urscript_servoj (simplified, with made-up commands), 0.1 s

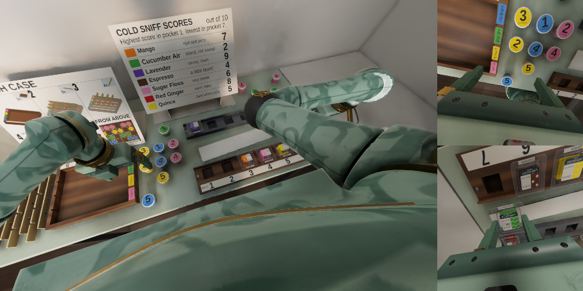R joints 67 -13 88 115 87 124 -142, 359 -486 106, 22 1 -98, -2 100 0, 48. L joints 47 47 -52 133 117 -139 124, 342 201 142, 0 0 -100, 0 -100 0, 110. Torso joints 337. Base. Camera 128 -19 573, 44 -14 -89, -30 -95 0
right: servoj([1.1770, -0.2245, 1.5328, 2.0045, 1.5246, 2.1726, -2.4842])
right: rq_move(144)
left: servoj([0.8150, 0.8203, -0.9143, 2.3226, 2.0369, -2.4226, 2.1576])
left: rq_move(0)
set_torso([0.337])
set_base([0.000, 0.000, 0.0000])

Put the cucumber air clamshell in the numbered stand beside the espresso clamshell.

right: servoj([1.1825, -0.1952, 1.5017, 1.9555, 1.3613, 2.1492, -2.4569])
right: rq_move(162)
